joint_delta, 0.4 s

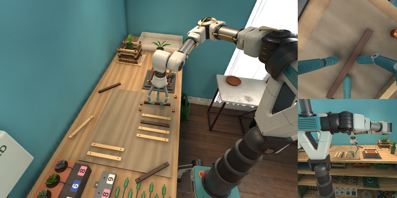R joints 71 63 -88 127 73 -83 -25, 458 -257 29, 0 0 -100, 0 100 0, 39, tips 0 -26 200, 23 13 200, -23 13 200. Torso joints 413. Base. Camera 461 407 721, 5 -70 -71, -99 -10 3

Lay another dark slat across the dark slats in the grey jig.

R504513505501508498487501t500500500i500500500m500500500 B500500500
